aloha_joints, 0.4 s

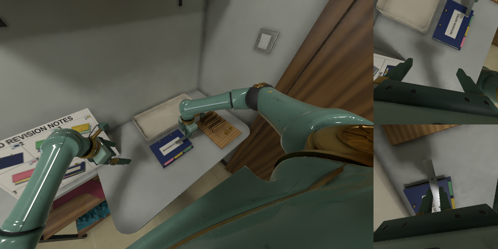R joints 69 41 -96 82 95 -78 151, 472 -262 82, -1 0 -100, -99 -11 1, 17. L joints 37 21 -38 98 83 -107 5, 478 81 186, 15 -41 -90, -95 -30 -2, 110. Torso joints 408. Base. Head -31 50. Camera 110 -39 681, 55 -33 -77, -51 -86 0
[0.646, 0.363, -0.658, 1.719, 1.453, -1.863, 0.085, 1.00, 1.203, 0.723, -1.679, 1.437, 1.661, -1.358, 2.639, 0.15, 0.408, 0.000, 0.000, 0.000, -0.537, 0.872]

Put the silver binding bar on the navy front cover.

[0.646, 0.363, -0.658, 1.719, 1.454, -1.862, 0.085, 1.00, 1.189, 0.486, -1.664, 1.226, 1.662, -1.370, 2.657, 0.00, 0.408, 0.000, 0.000, 0.000, -0.537, 0.872]
